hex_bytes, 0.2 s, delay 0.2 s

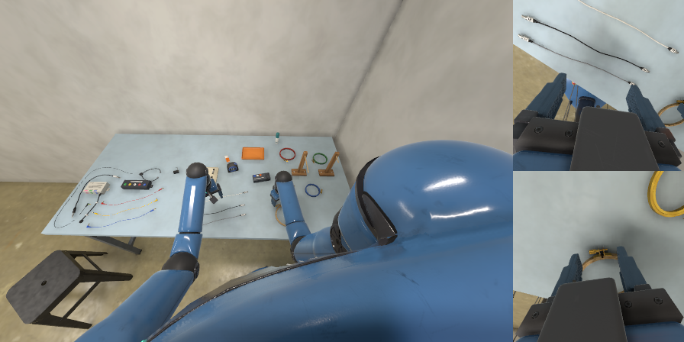R 123 875 434, 0 100 0, 83 0 55, 55. L -222 743 376, 0 100 0, 89 0 45, 94. Base. Camera 925, 0 81 59, 100 0 0

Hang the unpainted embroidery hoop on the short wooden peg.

8087FC8BD8008008006A3800800800800800800000800800800
